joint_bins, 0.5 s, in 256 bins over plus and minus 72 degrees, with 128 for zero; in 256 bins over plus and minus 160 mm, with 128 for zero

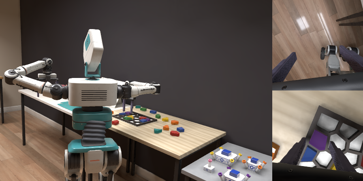R joints 89 68 -89 103 -90 89 -100, 442 -366 43, 0 1 -100, -71 -70 -1, 70. L joints 142 72 -111 121 -61 106 -115, 320 320 227, 0 0 -100, 24 -97 0, 128. Torso joints 281. Base. Camera -1645 178 656, 94 -28 -19, -27 -96 5

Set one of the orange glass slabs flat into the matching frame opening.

131 109 132 122 130 134 110 139 128 128 128 128 128 128 128 255 128 128 128 128
